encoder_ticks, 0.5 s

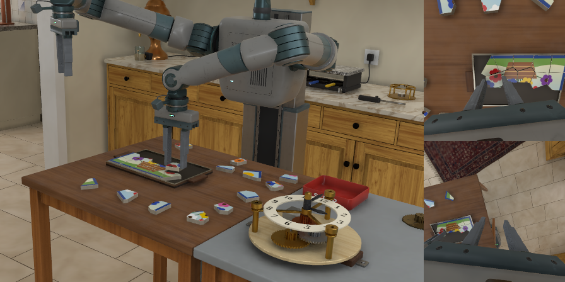R joints 117 53 -102 88 -74 100 62, 618 -400 283, 0 0 -100, -46 -89 0, 53. L joints 102 13 -113 100 -82 68 86, 563 -4 46, 0 0 -100, 5 -100 0, 45. Torso joints 657. Base. Camera 1874 923 607, -82 -50 -29, -53 85 4
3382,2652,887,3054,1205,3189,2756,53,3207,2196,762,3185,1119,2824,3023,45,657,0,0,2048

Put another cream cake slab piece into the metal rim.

3382,2652,887,3054,1204,3189,2756,53,3207,2196,757,3192,1115,2820,3076,40,657,0,0,2048
